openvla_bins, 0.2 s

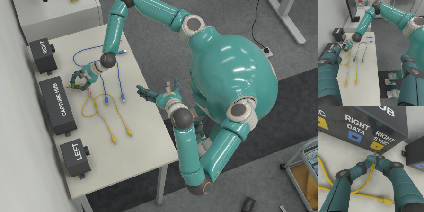R -404 -99 1841, -75 45 48, -53 -85 -2, 0, tips 0 -6 145, 12 -1 143, -12 15 147. L -3 -76 1452, -34 -50 79, 94 -24 25, 126, tips 0 75 145, 12 -74 147, -12 -74 147. Base. Camera 1621, 3 -48 -88

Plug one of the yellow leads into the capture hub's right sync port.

126 127 125 128 129 127 0 128 128 128 128 128 128 128 128 128 128 128 128 128 128 128 255 128 128 128 128 128 128 128 128 128 128 128 128
